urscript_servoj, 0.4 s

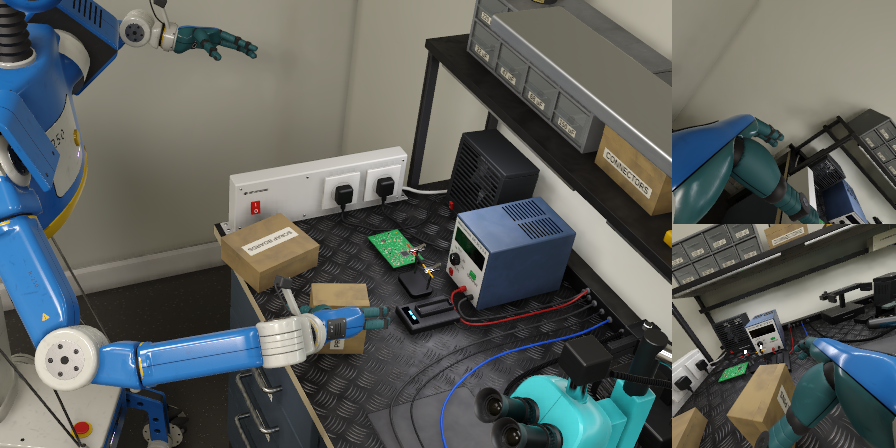R joints 28 39 -8 80 91 -59 16, 649 -195 904, -9 86 -51, 100 10 -2, 96, tips 16 -37 106, 21 131 105, 4 128 110. L joints -44 33 47 141 72 -34 88, 377 432 1051, 81 -58 -8, -56 -80 21, 96, tips 15 12 123, 21 -106 124, 4 -106 125. Torso joints 565. Base. Camera 613 -1407 2008, 1 80 -60, 99 5 9
servoj([0.4849, 0.6740, -0.1430, 1.3938, 1.5965, -1.0298, 0.2815]) # right
rq_move(0) # right
set_thumb([0.016, -0.037, 0.106]) # right
set_index([0.021, 0.131, 0.105]) # right
set_middle([0.004, 0.128, 0.110]) # right
servoj([-0.7649, 0.5820, 0.8256, 2.4692, 1.2519, -0.5956, 1.5277]) # left
rq_move(0) # left
set_thumb([0.015, 0.012, 0.123]) # left
set_index([0.021, -0.106, 0.124]) # left
set_middle([0.004, -0.106, 0.125]) # left
set_torso([0.565])
set_base([0.000, 0.000, 0.0000])

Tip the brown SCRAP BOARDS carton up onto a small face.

servoj([0.4208, 0.7922, -0.2866, 1.9900, 0.9517, -1.0399, 1.1871]) # right
set_thumb([0.016, -0.036, 0.106]) # right
set_index([0.021, 0.130, 0.106]) # right
set_middle([0.004, 0.131, 0.108]) # right
servoj([-0.7631, 0.5831, 0.8246, 2.4682, 1.2492, -0.5969, 1.5299]) # left
set_base([0.000, 0.000, -0.0002])
